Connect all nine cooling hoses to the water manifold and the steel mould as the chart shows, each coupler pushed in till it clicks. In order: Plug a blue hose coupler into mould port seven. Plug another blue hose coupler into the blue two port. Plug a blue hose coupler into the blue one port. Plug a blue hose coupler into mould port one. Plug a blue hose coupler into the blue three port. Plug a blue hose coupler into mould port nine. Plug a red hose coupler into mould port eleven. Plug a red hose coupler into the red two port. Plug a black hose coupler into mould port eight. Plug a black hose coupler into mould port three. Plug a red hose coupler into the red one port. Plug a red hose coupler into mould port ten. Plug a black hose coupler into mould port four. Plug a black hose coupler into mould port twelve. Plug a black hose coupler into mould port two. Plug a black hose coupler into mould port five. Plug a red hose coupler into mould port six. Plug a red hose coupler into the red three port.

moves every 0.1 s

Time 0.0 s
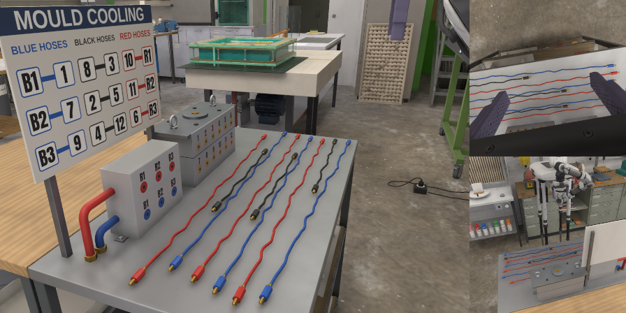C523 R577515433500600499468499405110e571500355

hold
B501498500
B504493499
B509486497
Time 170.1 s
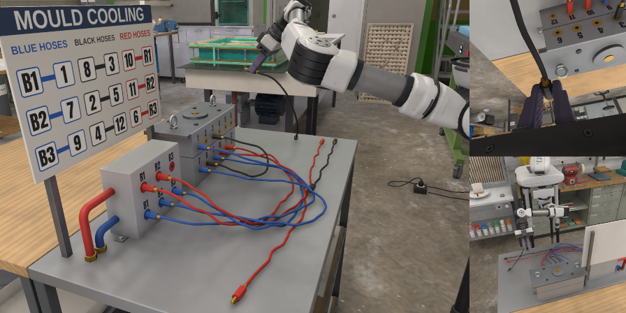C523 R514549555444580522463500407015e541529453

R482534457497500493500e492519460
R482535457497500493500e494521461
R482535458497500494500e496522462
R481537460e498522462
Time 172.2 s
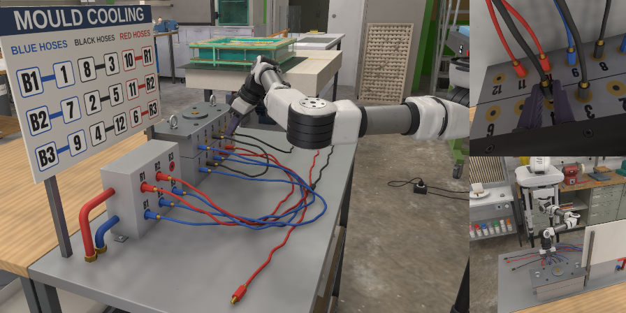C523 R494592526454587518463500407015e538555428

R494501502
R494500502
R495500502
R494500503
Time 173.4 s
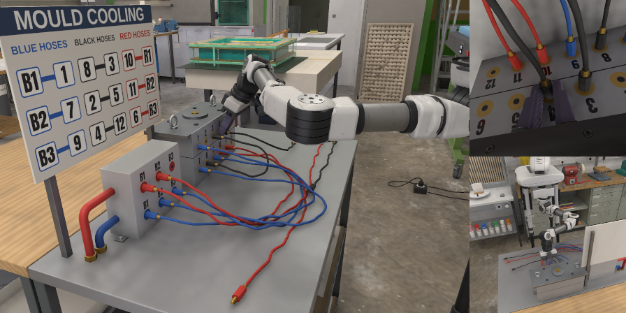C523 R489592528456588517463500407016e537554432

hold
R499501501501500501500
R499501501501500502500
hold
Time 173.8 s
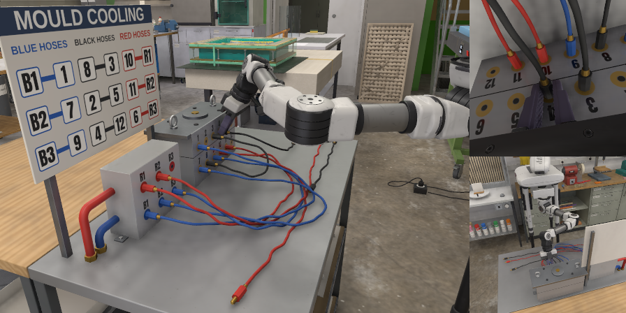C523 R489592528456588517462500407015e537554432

R498501501
hold
hold
R500501500500500500500
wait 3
R500501500500500500515
R500501500500500500511
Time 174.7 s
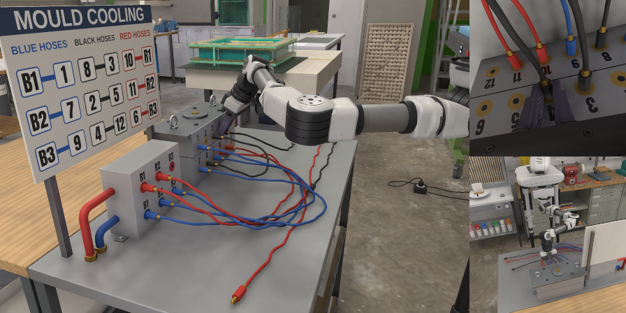C523 R489592528455588518462500407015e537554431

hold
hold
hold
hold
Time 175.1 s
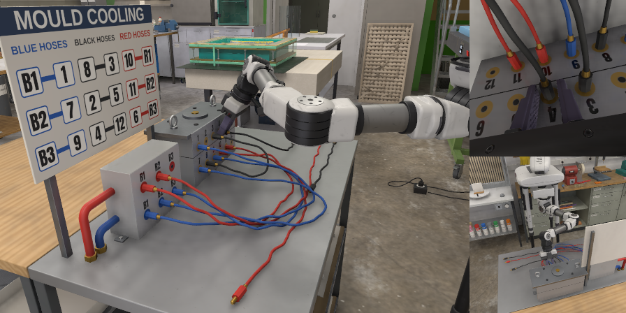C523 R489593528455588518462500407026e537554431

R501496500
R505487500
R511478501500502500500
R518474505500509500500
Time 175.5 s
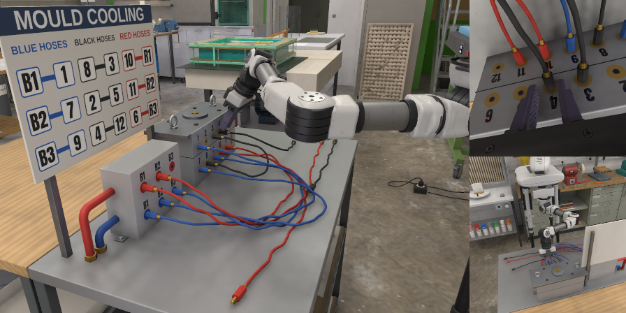C523 R492587529456588519461499408026e537552431

R525476511500515500500
R529483517500518500500e500494500
R532490521500519500500e500495502
R533496523501519499500e500498503
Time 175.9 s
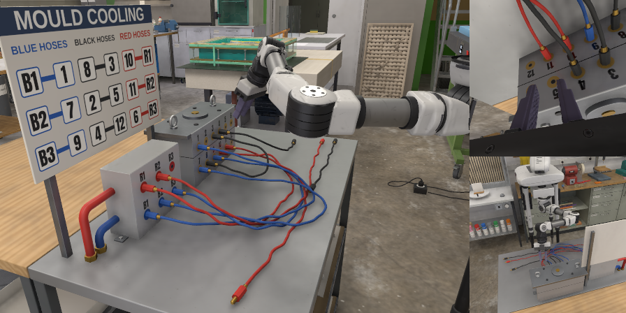C523 R504580536461588529439499421026e537549431

R534500524501519499500
R533500525500519500500
R534502525500519500500
R533503524500519500500
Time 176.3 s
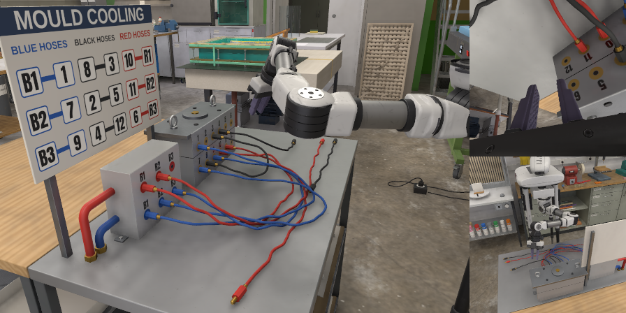C523 R518581545471587539420500440026e537551434

R533505524501519500500e499507512
R532507525501519500500e498507513
R531510525501519500500e499506515
R531513525500520500500
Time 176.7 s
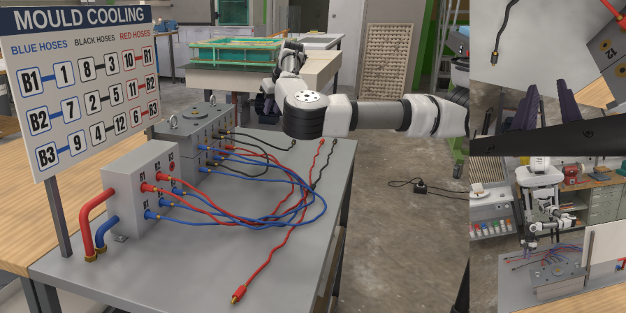C523 R531584555481587546407499463026e537554440

R530514524500519499500
R529516524500519499500
R527519523501519500500
R525522522501519500500
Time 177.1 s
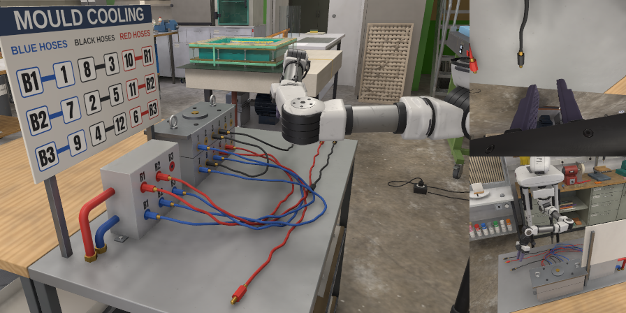C523 R543591565495587549401500490026e537559447

R524524522500519500500e503515518
R523526521500519499500e503512517
R520526520501518499500e504514517
R517525516501516500500
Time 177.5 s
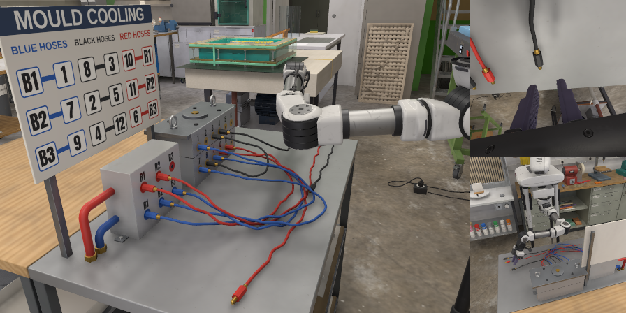C523 R551601573508587549401500516026e538565454

R513519512500513500500
R507510506500507500500
R502503503
hold
hold
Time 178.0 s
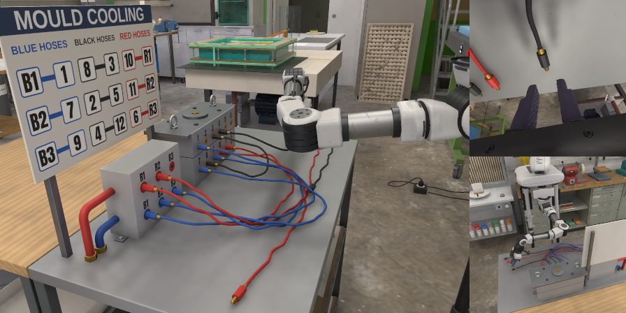C523 R554605576512587549403500525026e540568458

R499508499
R499515499
R500521499
R500522499
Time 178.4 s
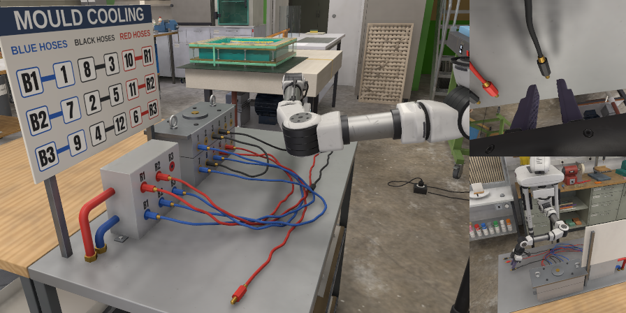C523 R554610575512587549403500524026e540571457

R500520499
R500516499e501506500
R500513500e500502500
R500511500
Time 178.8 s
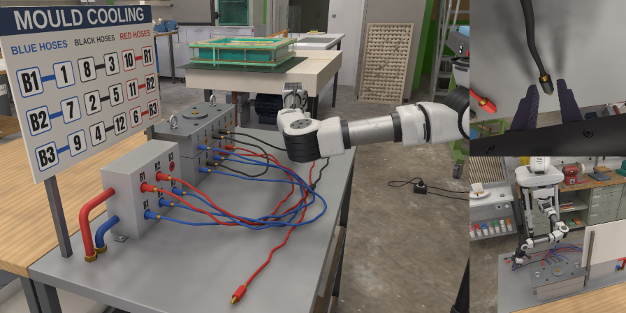C523 R554617575512587549403500524026e540574457

hold
hold
R500501500
R500501500499500500474
hold
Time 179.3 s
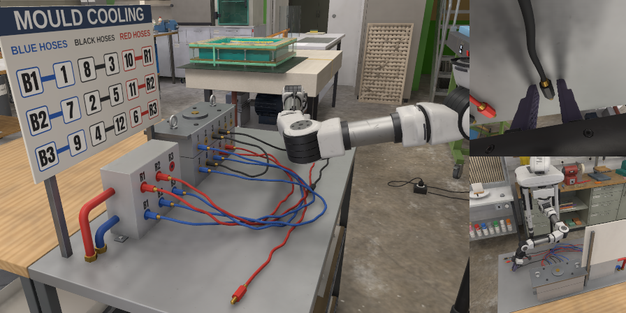C523 R554618575512586549403500524026e541575457

hold
hold
hold
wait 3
R500490500500498500500
